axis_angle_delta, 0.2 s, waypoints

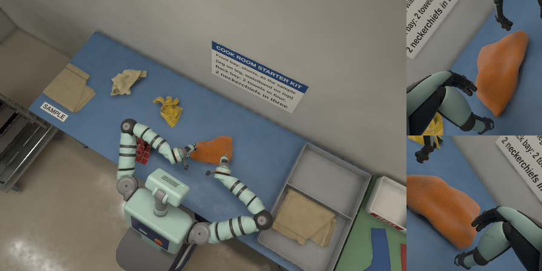R 514 -129 92, 0 0 -100, 95 31 0, 56, tips 12 5 105, 18 74 105, 3 74 105. L 474 60 93, 0 0 -100, -99 14 0, 56, tips 13 -5 104, 17 -73 105, 3 -74 105. Base. Camera 120 -281 1707, 28 20 -94, 52 -85 -2

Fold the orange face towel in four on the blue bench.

right position: 0.4 0.2 -0.7; rotation: 0.24 -0.97 0.00 1.6; gripper: 5.6; thumb: 0.0 0.0 0.0; index: 0.0 0.0 0.0; middle: 0.0 0.1 0.0
left position: 0.2 -0.4 -0.6; rotation: -0.07 -0.87 0.48 1.6; gripper: 5.6; thumb: 0.0 0.0 0.0; index: 0.0 0.0 0.0; middle: 0.0 0.0 0.0
base: 0.0 0.0 0.0
